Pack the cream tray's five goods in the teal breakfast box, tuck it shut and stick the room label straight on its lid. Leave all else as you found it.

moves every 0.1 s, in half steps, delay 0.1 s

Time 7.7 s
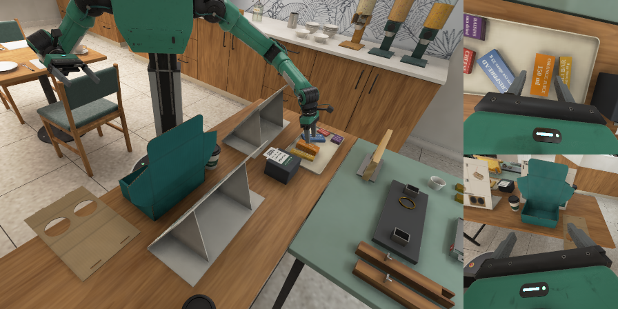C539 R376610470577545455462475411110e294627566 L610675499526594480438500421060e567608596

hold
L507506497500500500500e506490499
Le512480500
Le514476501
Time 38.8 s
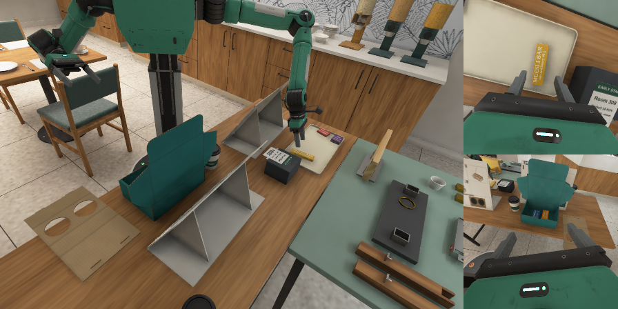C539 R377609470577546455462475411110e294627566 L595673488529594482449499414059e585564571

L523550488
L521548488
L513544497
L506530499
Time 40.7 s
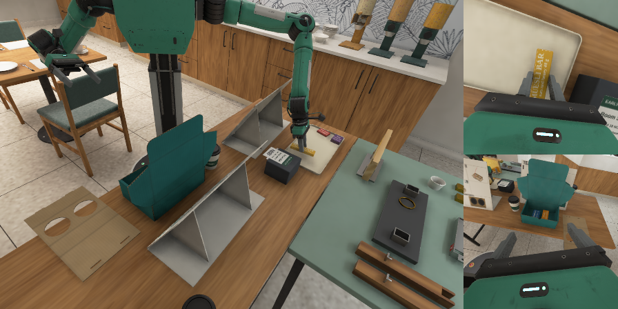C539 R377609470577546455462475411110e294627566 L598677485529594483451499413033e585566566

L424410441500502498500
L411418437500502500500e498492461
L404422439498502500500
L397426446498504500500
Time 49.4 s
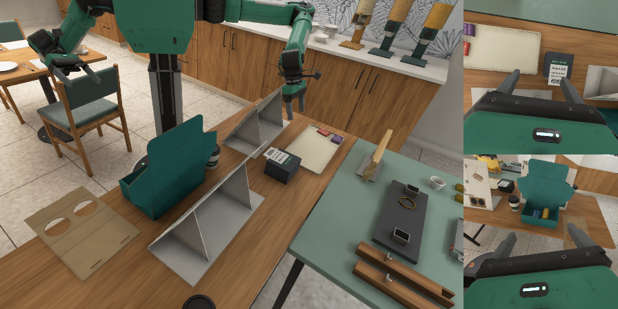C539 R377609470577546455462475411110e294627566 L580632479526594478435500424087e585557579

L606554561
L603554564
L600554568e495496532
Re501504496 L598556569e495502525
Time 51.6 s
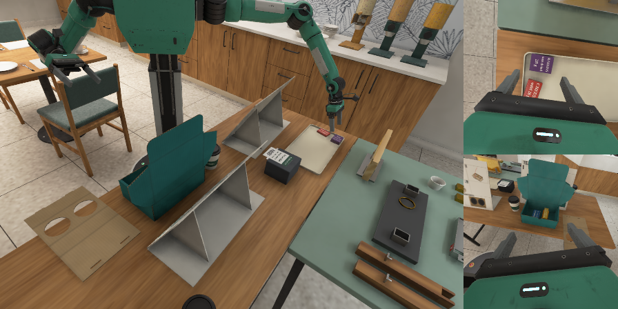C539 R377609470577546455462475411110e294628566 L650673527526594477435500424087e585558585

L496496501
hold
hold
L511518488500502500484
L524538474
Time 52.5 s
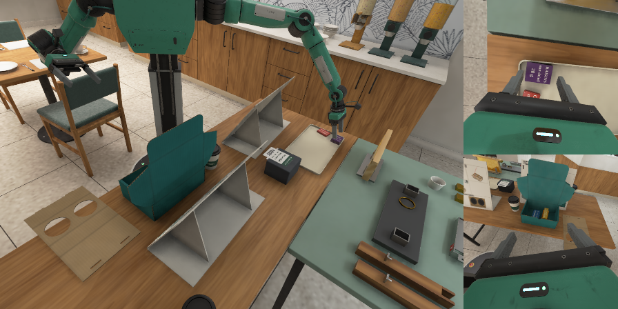C539 R377609470577546455462475411110e294628566 L655682521526594477435499424071e585564572

L502520502
L498520498
L500512500
L498504500500500500500
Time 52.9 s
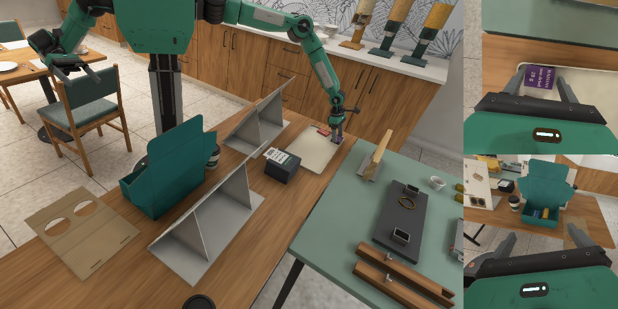C539 R377609470577546455462475411110e294628566 L655687522526594477435500424071e585569568

hold
hold
L498496502500500500486
L498498502
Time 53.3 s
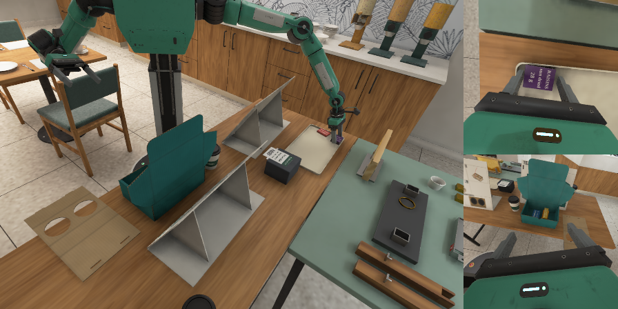C539 R377609470577546455462475411110e294628566 L655688521526594477435499424071e584570567

hold
hold
L498498502500500500495
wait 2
L495472503
L491448504
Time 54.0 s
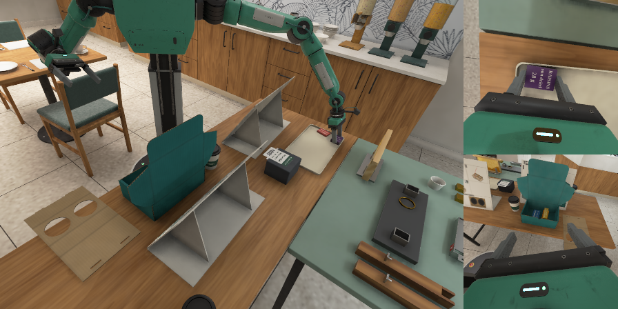C539 R377609470577546455462475411110e294628566 L655688521526594478435500424061e584570567

L482438496
L469446481
L451448459
L435450441
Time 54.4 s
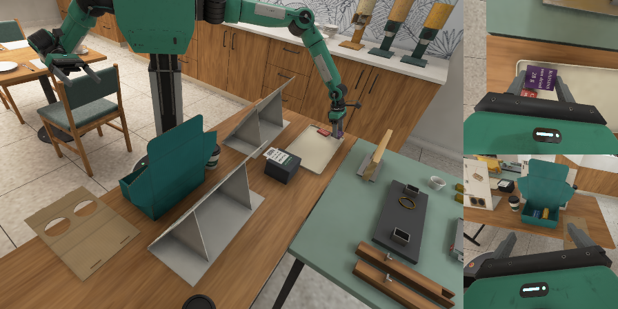C539 R377609470577546455462475411110e294628566 L652677520526594478435500424061e585562576

L421446428
L412442424
L405442425
L405442427
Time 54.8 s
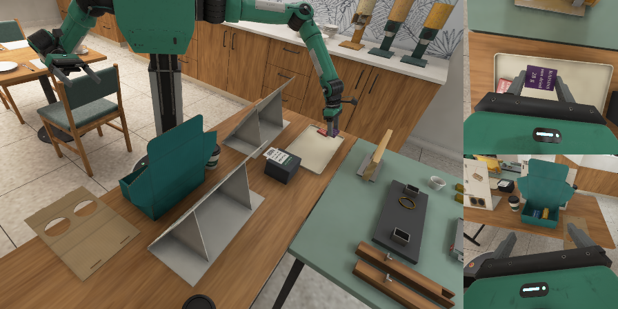C539 R377609470577546455462475411110e294628566 L636666506526594478435500424061e585558582

L403444429
L400444430500498500500
L400444432
L397442434
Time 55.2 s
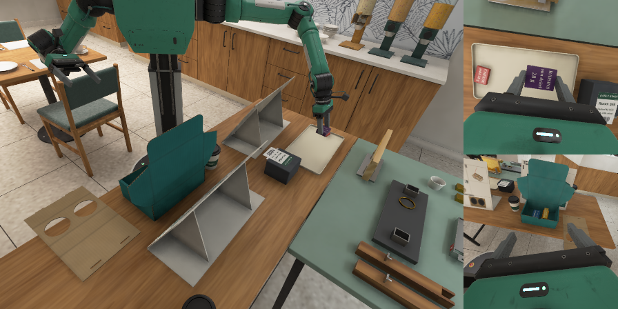C539 R377609470577546455462475411110e294628566 L616655491526594478435500424061e585557582

L396442440
L393444443
L391444445
L390444449498500500500
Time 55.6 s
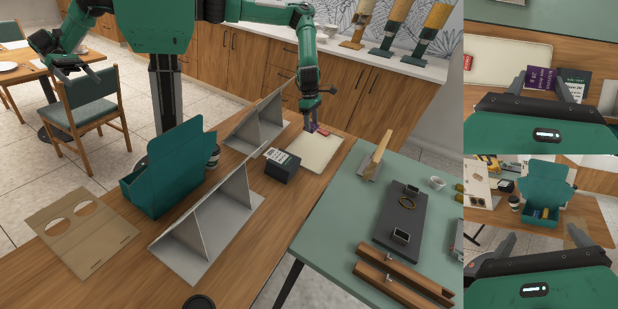C539 R377609470577546455462475411110e294628566 L594643477526594478436500423061e586557576

L387444452
L385446456e497492434
L384446459e495490427
L381448465e492488423
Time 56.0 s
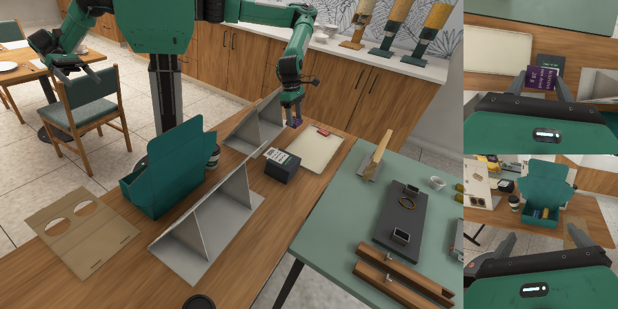C539 R377609470577546455462475411110e294627566 L571632467527594477436500423061e585557565

L379452471e488490420
L379452473500498502500e481488414
L376456478e478488412
L373460484e472486408
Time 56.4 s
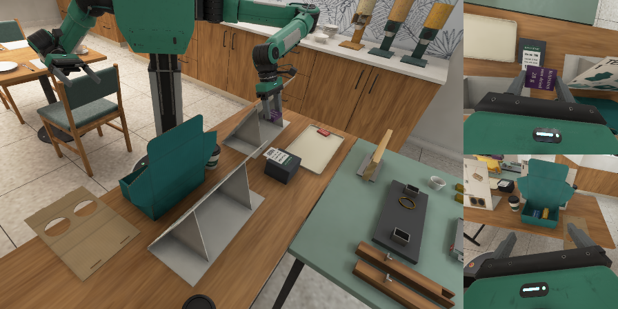C539 R377609470577546455462475411110e294627566 L546622460527594477436500423061e583554548

L371466490e465486405
L371474493e457488401
L367484499500498500500e446494395
L367496499e437498393
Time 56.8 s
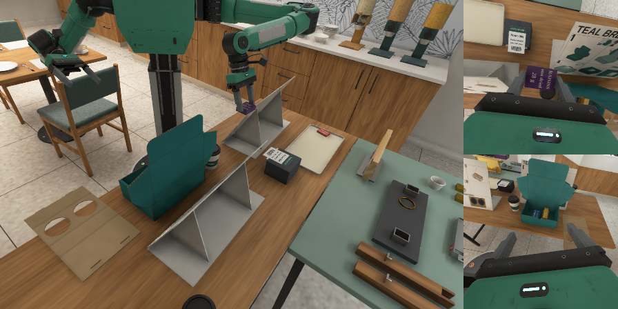C539 R377610470577546455462475411110e294628566 L519615457526594477436499423061e576552529

Re496498497 L369516499e428508395
L375534494e421520398
L384552486500498502500e418528405
L397572476
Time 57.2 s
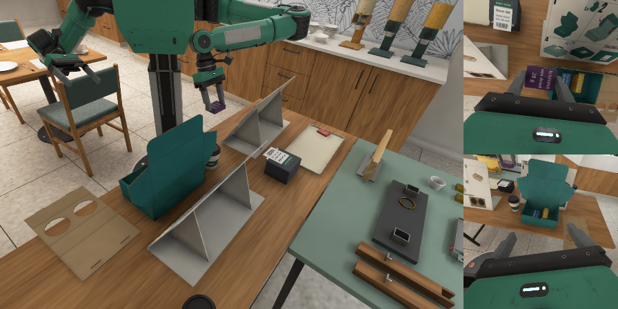C539 R377609470577546455462475411110e294627566 L492617456527594478437500422061e561553506

L412584463
L424592453500500500500
L436596444
L444596437500500502500e423554459
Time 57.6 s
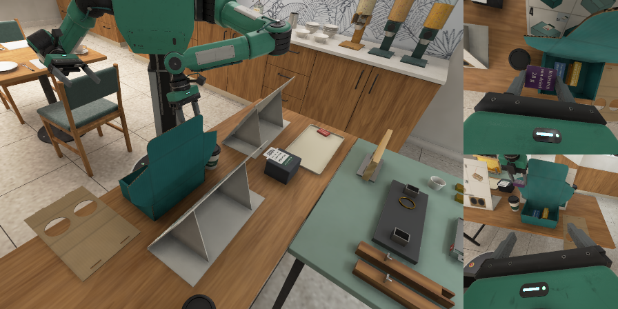C539 R377609470577546455462475411110e293628566 L472635448527594479438500421061e543563490

L451594433
L457590434498500502500
L467574444
L478552459498500500500
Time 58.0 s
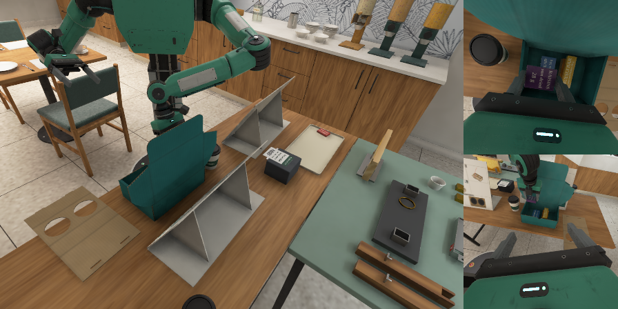C539 R377610470577546455462475411110e294627566 L460655434527594480439500421061e526575483

L492526478
hold
hold
hold
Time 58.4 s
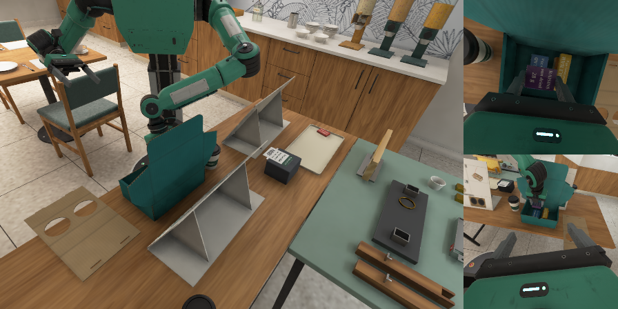C539 R376610470577546455462475411110e294627566 L457662429527594479439500421061e520579481

hold
hold
hold
hold
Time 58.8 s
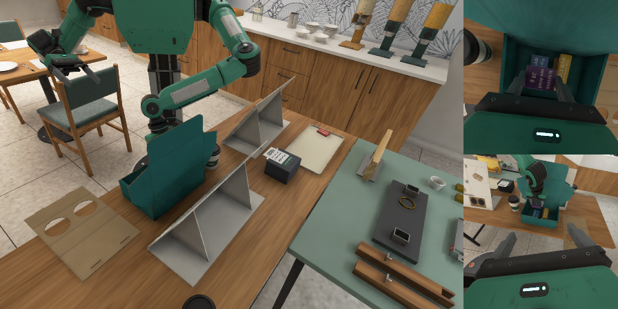C539 R376610470577546455462475411110e294627566 L457662429527594479439500421061e520579481

L505498503
hold
hold
hold
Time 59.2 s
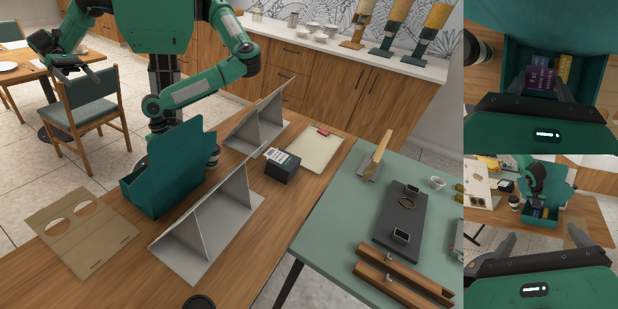C539 R377609470577546455462475411110e294627566 L457662429527594479439500421061e521579481

L509524498
L515552495
L517574495
L511578496
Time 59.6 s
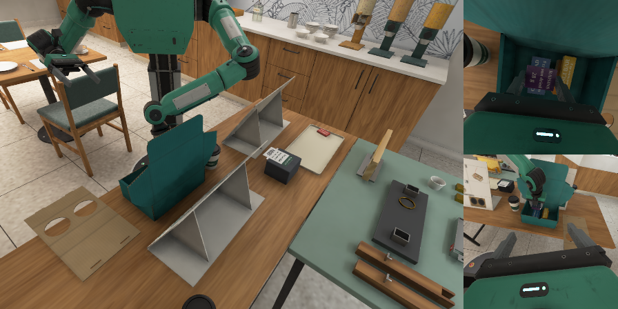C539 R376610470577546455462475411110e294627566 L459670428527594479439500421061e520582482

L506568499e480534506
L502548500e483522503
L502524502
L501510504500500500514
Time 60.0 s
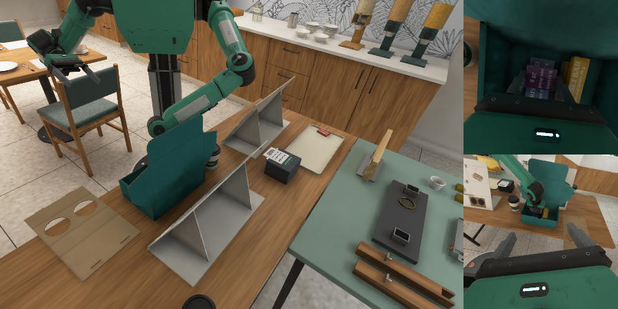C539 R376610470577546455462475411110e294627567 L460683427527594479439500421061e517589483

L502500502
L502500502
hold
hold
hold
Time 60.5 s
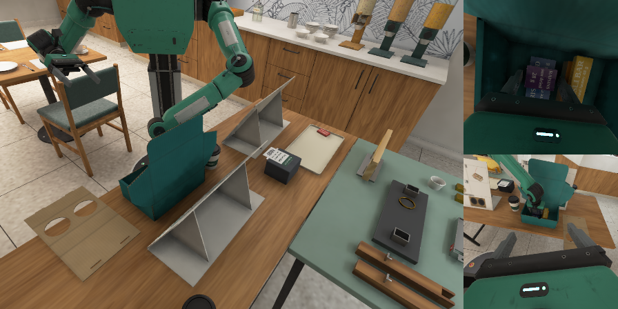C539 R377609470577546455462475411110e294627566 L460684427527594479439500421075e516590483

L497468504
L494438507
L495420513
L502418521500498500500
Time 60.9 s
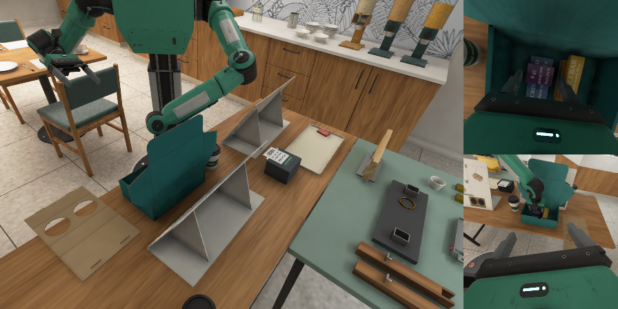C539 R377610470577546455462475411110e294627566 L459676428527594479439500421075e518587483

L516412540500494500500
L532408560500492500503e561448513
L548406571500492500500e571444521
L560406576500490498500e577446530
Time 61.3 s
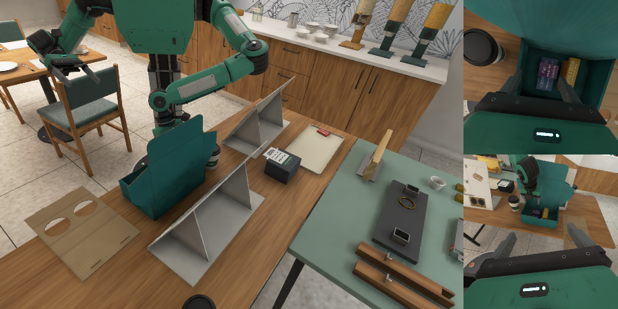C539 R376609470577546455462475411110e294627566 L464657437528594479442499419078e527577484

L568408575500488498500e576448536
L575412573500488498500
L581416570500486498500
L589418565501484496503
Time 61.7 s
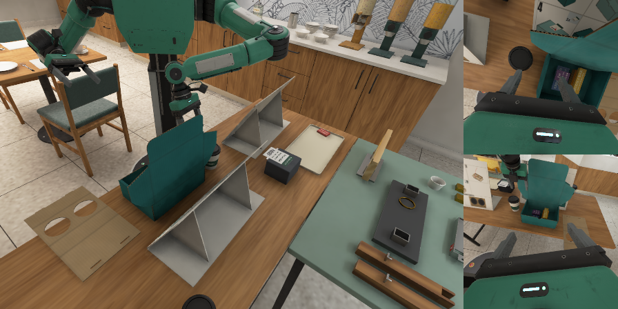C539 R377610470577546455462475411110e294627567 L478638452530593481448499414078e544566492

L595422563501484496500
L602428558499482496500e579456580
L611438556499480494500e576462587
L616444551499478494500e570472596
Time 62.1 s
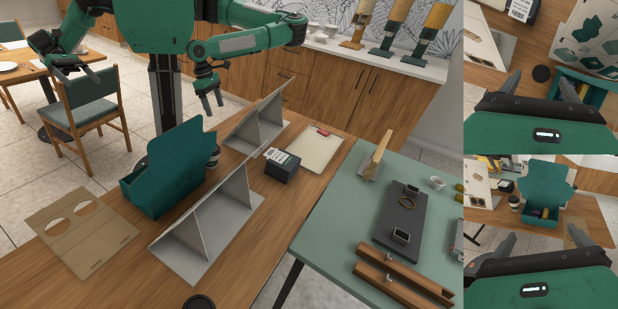C539 R377609470577546455462475411110e294627566 L498622465535592484459499409081e561557507

L621454546499478494500e566476604
L626464541499476494504
L631476538499476494500
L632488536500474492500
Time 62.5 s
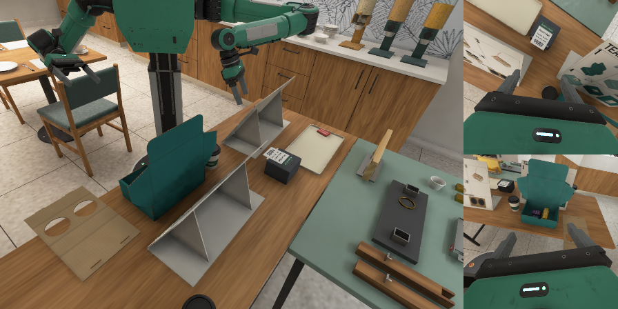C539 R377609470577546455462475411110e294626567 L524614474541591489474500403085e576552529

L632498534498472491500
L630508531498472491500
L628520531500474492500
L626530534500474490500
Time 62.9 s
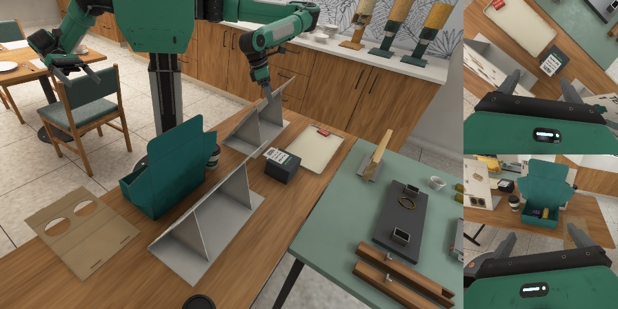C539 R377609470577546455462475411110e294627567 L551614480547588497494500400085e583553551

L623540538500472490500
L619546539500472490500
L614552542500474492500
L609558547500474492500
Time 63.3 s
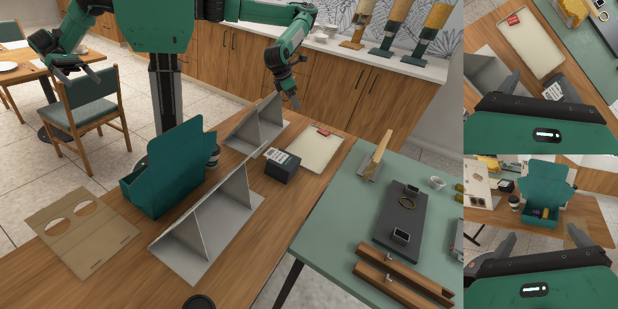C539 R377609470577546455462475411110e294627567 L577623488552585507514500401085e585556566

L605564555502474492500
L598566557502474492500
L594568560502476492500
L589570563501476494500
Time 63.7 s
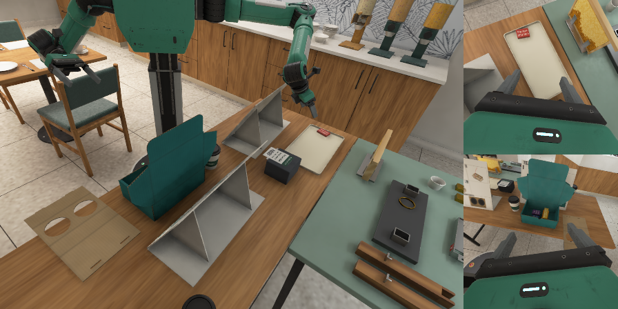C539 R377609470577546455462475411110e294627567 L599637499554582518532500405085e586557573

L588572569501476494500
L583572572501478494500
L578572576503478495500
L575570579503478495500
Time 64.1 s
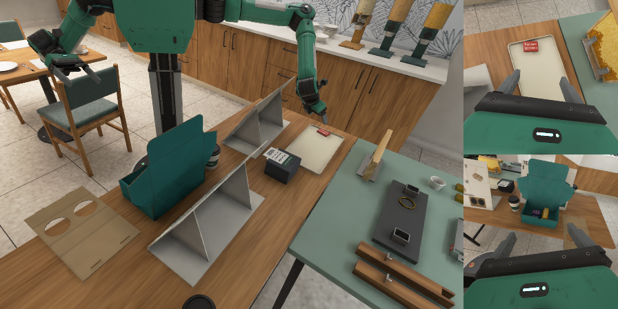C539 R377609470577546455462475411110e294627567 L618653513553580529548500412085e585558576

L572570578503478495500
L566568577503480495500e501512478
L552554562501484496500e501510476
L538536545500488498500
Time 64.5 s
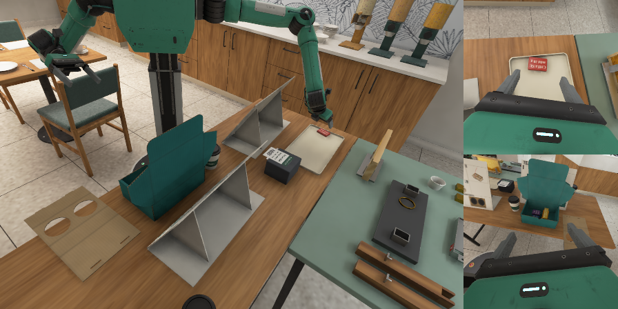C539 R377609470577546455462475411110e294627567 L633668529550577539561500421085e585561573

L517516524500494498500
L504504509
hold
hold
hold
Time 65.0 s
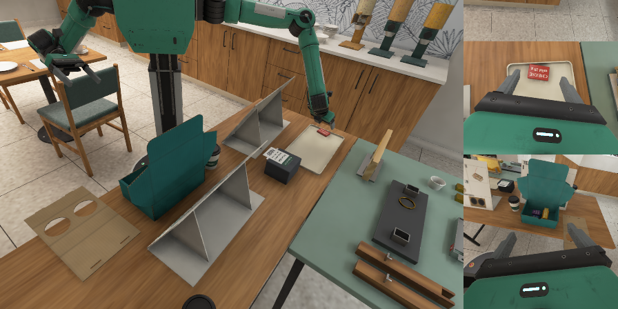C539 R377609470577546455462475411110e294627566 L637672533550576541564500423085e585563570

hold
hold
L494496501
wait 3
L508516512500500500496
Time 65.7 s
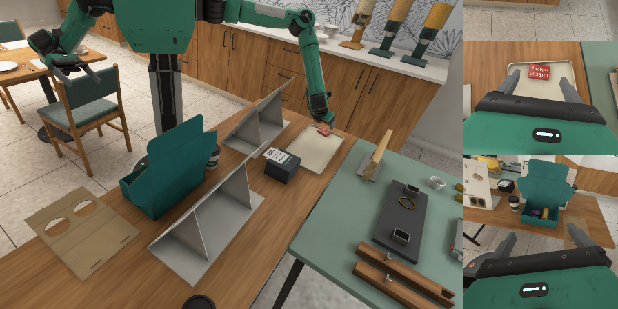C539 R377609470577546455462475411110e294627566 L637672533550576541564500423085e585562571

L516536522500498500491
L521550527
L520552523
L513544517
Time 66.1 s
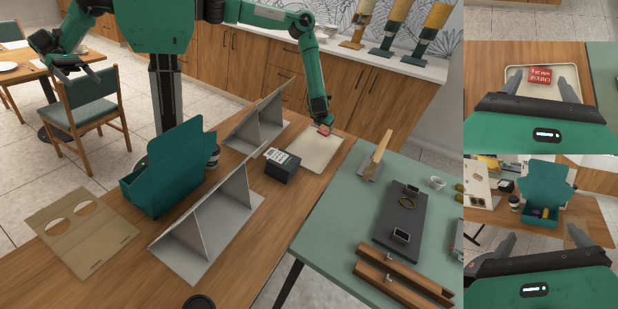C539 R377609470577546455462475411110e294627566 L640679537549576542565500424076e585565567

L504532509
L501518504
hold
hold
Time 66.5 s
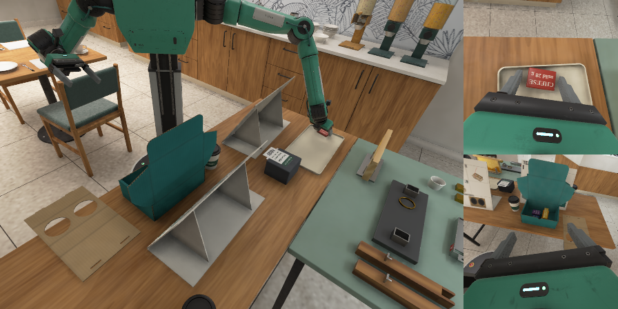C539 R377609470577546455462475411110e294627566 L642687539549576542565500424076e584570562

L498498502
L498498502500500500481
hold
hold
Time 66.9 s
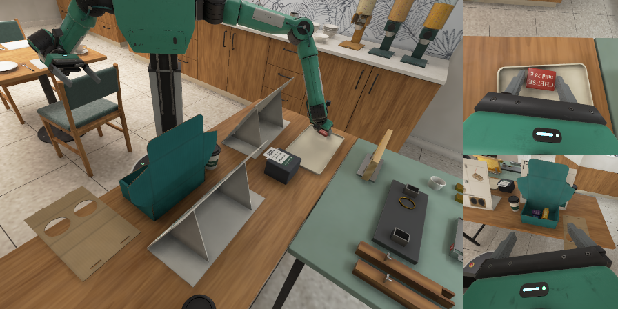C539 R377609470577546455462475411110e294627566 L642687539549576542565500424061e584570562

hold
hold
L498498502500500500495
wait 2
L496470499
L491442494
L482428480498504500500
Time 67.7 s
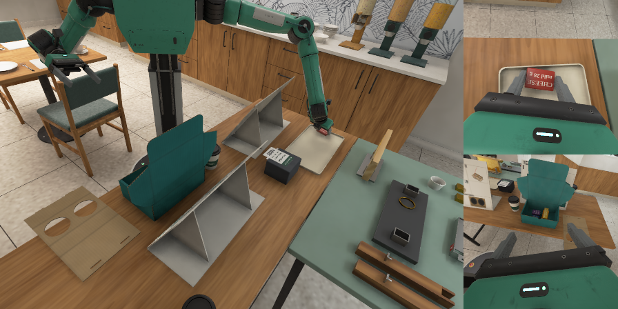C539 R377609470577546455462475411110e294627566 L642684539549576542565500424061e584569563

L471432461498510500500
L456430436498514498500
L442428416500516498500
L432426406500518500500
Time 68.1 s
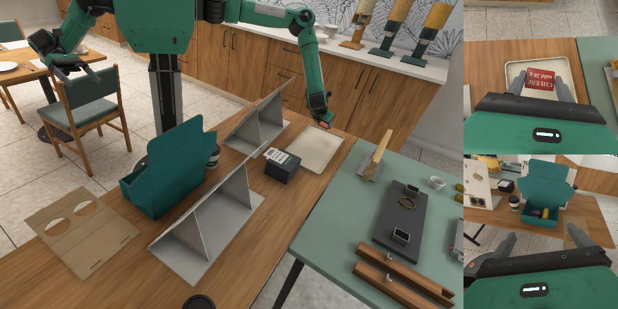C539 R377609470577546455462475411110e294627566 L635669528553577537559498419061e585562572

L427428409498518500500
L422428412498520500500
L420428414498520500500e502488480
L415428417498522500500
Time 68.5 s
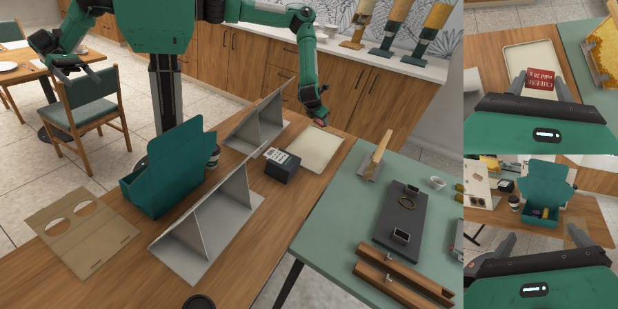C539 R377609470577546455462475411110e294627566 L619654509557577528546498411061e585560572

L413428418498524500500
L407430425500524500500
L405432427500524500500
L400434432498526500500
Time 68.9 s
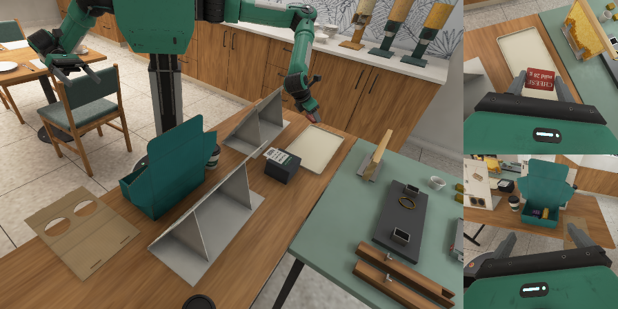C539 R377609470577546455462475411110e294627566 L601639492561577517531497405061e585558567

L397434436498528502500e497488456
L394436441498530502500e494484450
L391438445500530502500
L384444449500532502500
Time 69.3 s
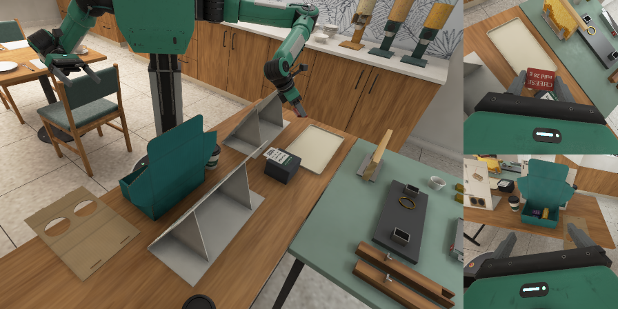C539 R377609470577546455462475411110e294627566 L579626479563578503510496401061e585556558

L381446455498532502500
L376452460498534502500e481486433
L374456466500534502500e480480428
L369462471500534500500e476480421
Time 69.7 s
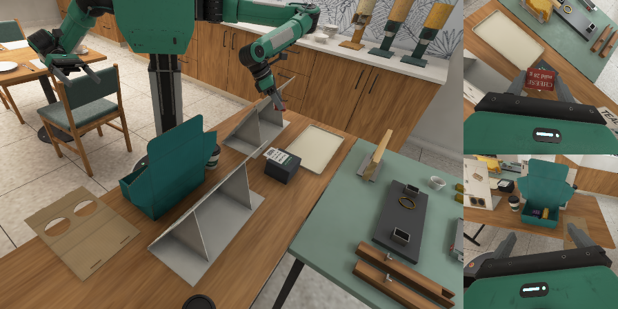C539 R377609470577546455462475411110e294627566 L554615469561578487485495401061e582554546

L366470474500536502500e468486418
L364482478500536502500e461492412
L363490480500534502500e452494406
L365502482500532500500e443500400
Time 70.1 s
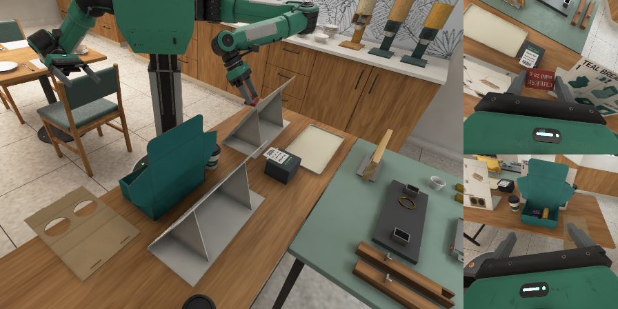C539 R377609470577546455462475411110e294627566 L525610463555579472461494408061e575550528

L365518482502530500500e430508395
L369534481502528500500e421518398
L376550476500524500500e414530402
L386564468500520500500e408538411
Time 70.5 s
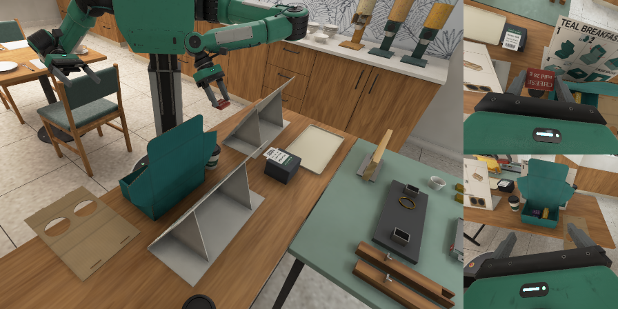C539 R377610470577546455462475411110e294627566 L497615459548579462442496418061e561552506

Re498500498 L396574460500514498500
L410582453500508498500
L421588447500504498500
L433596441500502498500
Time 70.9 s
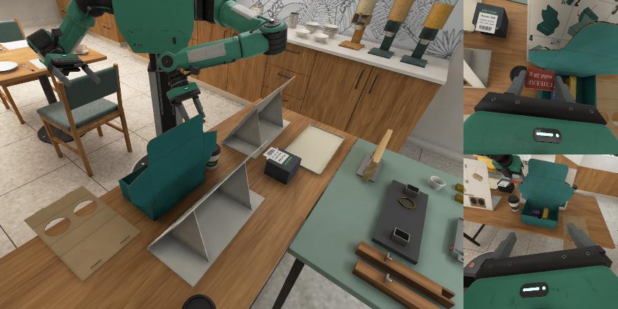C539 R377609470577546455462475411110e293627566 L476632450546578458436497424061e541560489

L440596434498498498500
L449596432498496498500
L455594431498494498500
L467576442498494498500
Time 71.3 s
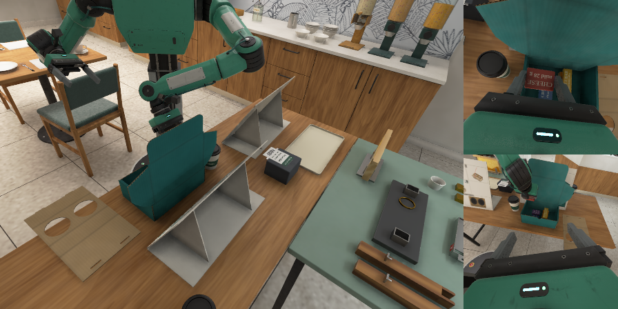C539 R377610470577546455462475411110e294627567 L463652436549577460437499422061e522574481

L478554459
L492526478
hold
L506498501500500500500
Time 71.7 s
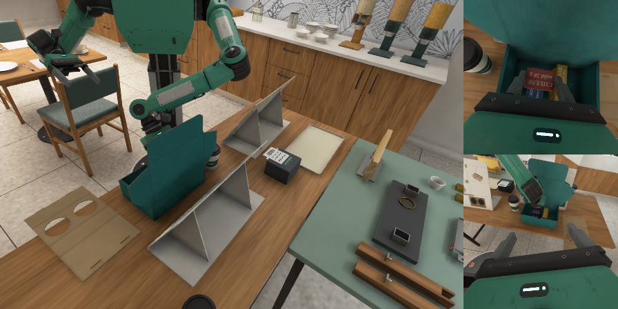C539 R376610470577546455462475411110e294627567 L458662428550577460439499421061e511582479

hold
hold
hold
hold
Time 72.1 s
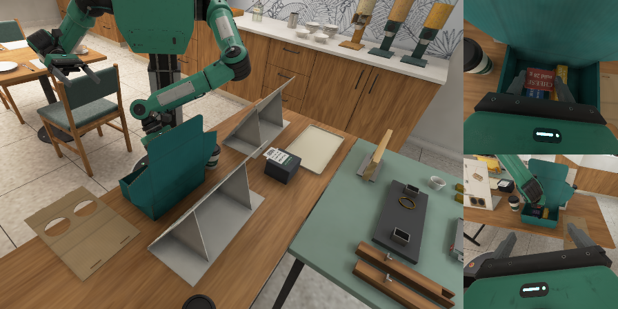C539 R376610470577546455462475411110e294627567 L458662428551577460439500421061e511582479

L504498503
L505498503
hold
hold
hold
